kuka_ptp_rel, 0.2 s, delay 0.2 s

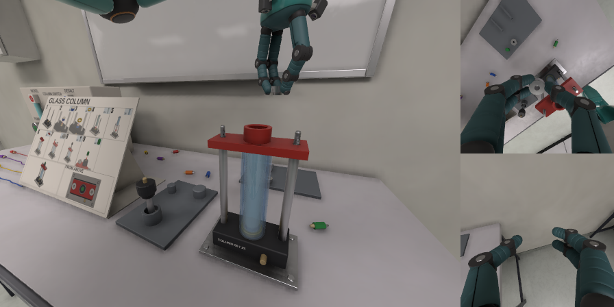R joints 62 84 -36 117 55 -55 139, 593 -293 1105, 84 15 -53, 18 -98 0, 48, tips 0 -33 145, 12 32 146, -12 32 147. L joints 91 70 -53 107 99 -103 126, 452 229 1070, 5 -1 -100, -39 -92 -1, 16, tips 0 19 145, 12 -13 146, -12 -16 146. Torso joints 468. Base. Head 46 21. Camera 172 67 1057, 65 67 -36, 72 -70 0

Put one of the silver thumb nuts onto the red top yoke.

R: PTP_REL {A1 0.05, A2 -0.06, A3 -0.02, A4 0.01, A5 -0.04, A6 -0.08, A7 0.01}
R: GRIP(48.2)
L: PTP_REL {A1 0.94, A2 -1.68, A3 0.42, A4 4.53, A5 1.51, A6 0.29, A7 4.54}
L: GRIP(1.4)
